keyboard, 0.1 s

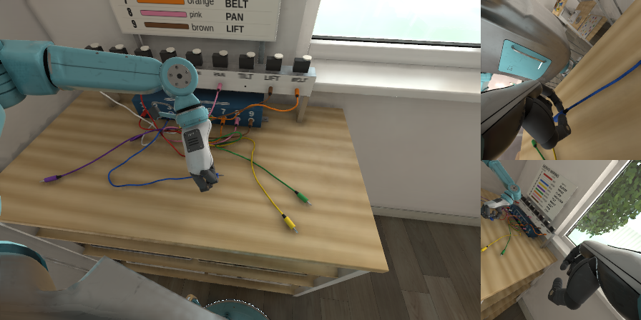R 401 192 105, -15 96 24, -26 -27 93, 10, tips 17 29 106, 18 65 107, 6 44 74. L -64 405 258, 27 96 3, -14 0 99, 0, tips 17 -36 105, 21 -56 108, 6 -44 65. Base. Camera 447, 0 79 61, 100 0 0

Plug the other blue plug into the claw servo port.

L> a2 r5 w5 q2 j1 middle 0 -1 -2
